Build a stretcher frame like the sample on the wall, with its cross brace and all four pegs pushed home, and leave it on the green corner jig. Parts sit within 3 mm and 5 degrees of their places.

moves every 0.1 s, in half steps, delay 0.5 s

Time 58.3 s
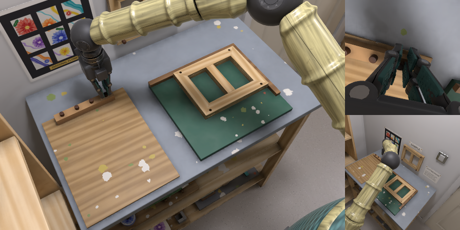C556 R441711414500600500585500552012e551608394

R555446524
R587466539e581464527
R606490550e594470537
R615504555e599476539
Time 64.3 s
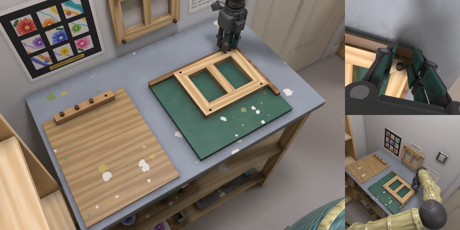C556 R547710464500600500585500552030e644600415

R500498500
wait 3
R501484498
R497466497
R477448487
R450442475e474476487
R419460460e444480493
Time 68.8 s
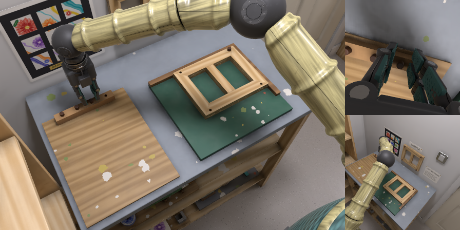C556 R431711407500600500585500552030e542612389

hold
hold
hold
hold
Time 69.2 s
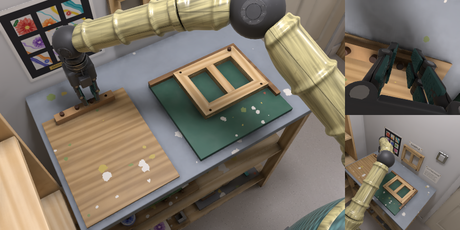C556 R431711407500600500585500552019e542612389

hold
R500502500
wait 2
R500486500e508498506
R502468501e510490503
R502446501
R507436501
R532436511
R564448526
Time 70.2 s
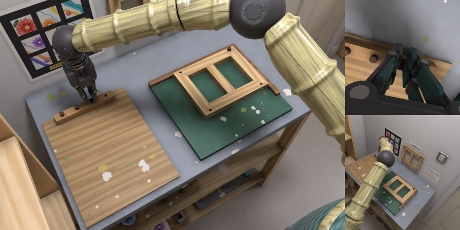C556 R431711407500600500585500552012e542612389

R595470538e588454538
R611492544
R619504547
R620504548e602470539
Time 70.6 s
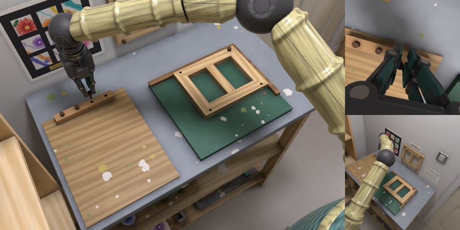C556 R432700408500600500585500552012e545608388

R622504547e605476539
R622504550e604480533
R620504548e601482528
R617504546e601486525
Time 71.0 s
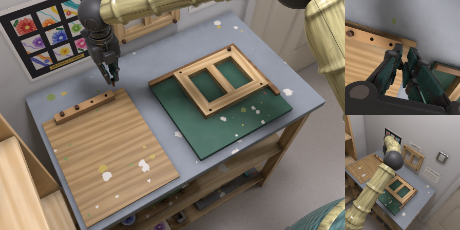C556 R453695416499600500585501552012e562598395

R611504544e595492520
R598508538
R562516525
R530522511
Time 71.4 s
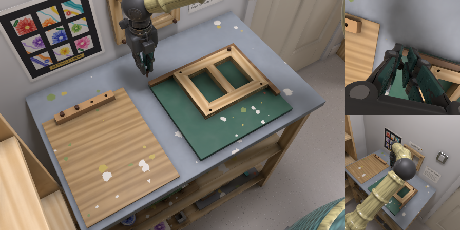C556 R479696427499600500585501552012e585592403

R506518505
hold
R500500500
hold
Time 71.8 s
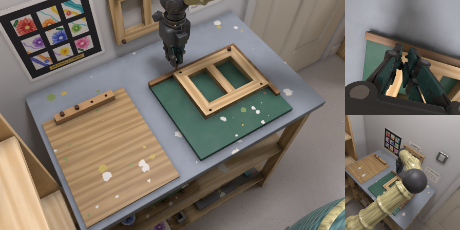C556 R502698436499600500585501552012e606590407

hold
hold
hold
R498498499
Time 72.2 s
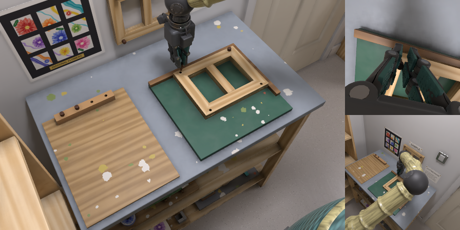C556 R504701437500600500585500552012e608590408

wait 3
R498504499
R497510500
R497514500
R499514502
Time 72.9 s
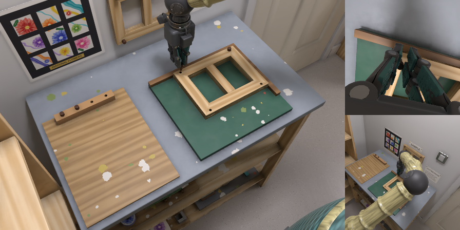C556 R503700437500600500585500552012e608590408

R500514500
R501514498
hold
R498504499
hold
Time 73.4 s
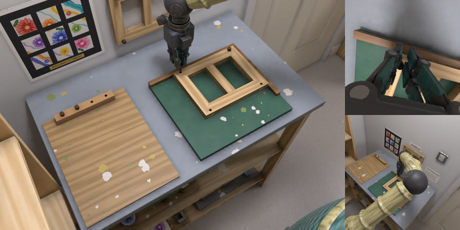C556 R503702437500600500585500552012e607591409

hold
R500504500
R500508500
R500514500e502510510
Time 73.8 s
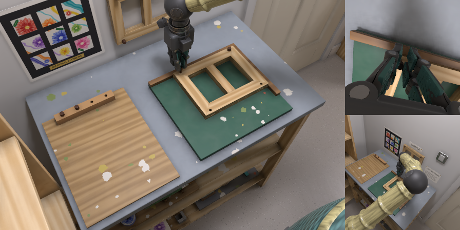C556 R503705437500600500585500552012e606592409

R500520500e500512510
R500524497
R500526497
R500524497
R501524498
R500520500
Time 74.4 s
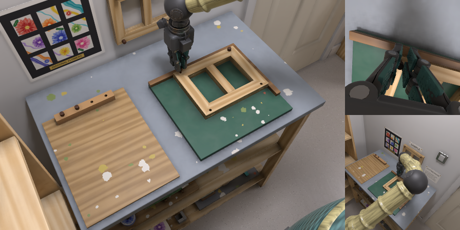C556 R503705437500600500585500552012e606593410

hold
hold
R500510500
R501502498500500500518
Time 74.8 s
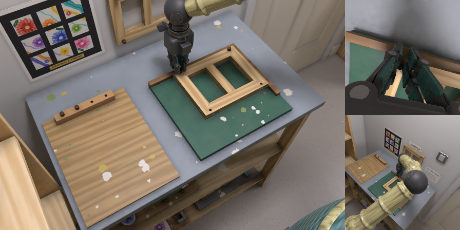C556 R503709437500600500585500552012e605594410

hold
R498500499
hold
hold
hold
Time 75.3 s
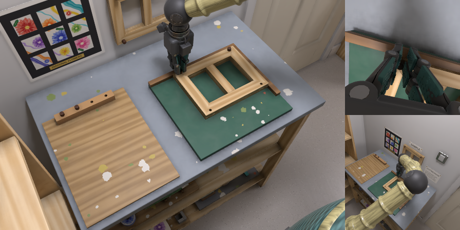C556 R503709437500600500585500552012e605594411

R501484498
R497466497
R474448487e494486488
R445444476e470488483
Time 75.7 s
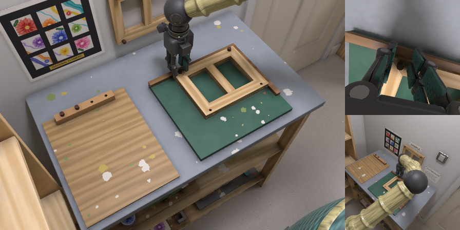C556 R503709437500600500585500552030e605594410

R414466464e434494480
R390490452e405506477
R381504447e394514476
R382506448e395520474
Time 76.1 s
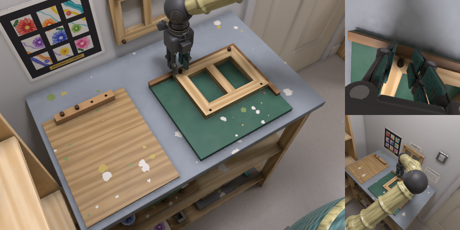C556 R503706437500600500585500552030e606592409

R382504448e397524471
R382504448e399528469
R379504449e400532465
R379504449e398538461
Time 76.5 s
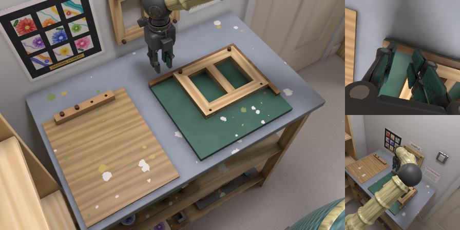C556 R486698429500600500585500552030e593591405

R382504448e400544458
R384504450e403548455
R390506452e407552453
R403512458
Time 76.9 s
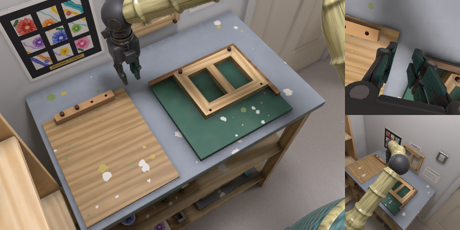C556 R460699418501600500585500552030e570597399

R439520474
R473524489
R494516501
R500506503
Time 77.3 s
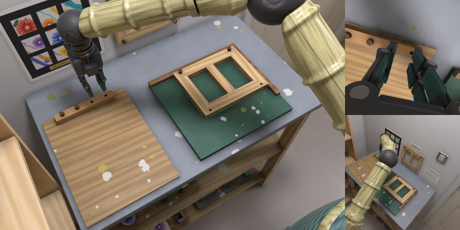C556 R434700407501600500585500552030e547606389

R500502500
hold
hold
hold
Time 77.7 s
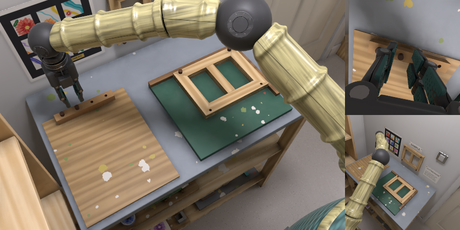C556 R420704400501600500585499552030e535615382

hold
hold
R502500501
hold
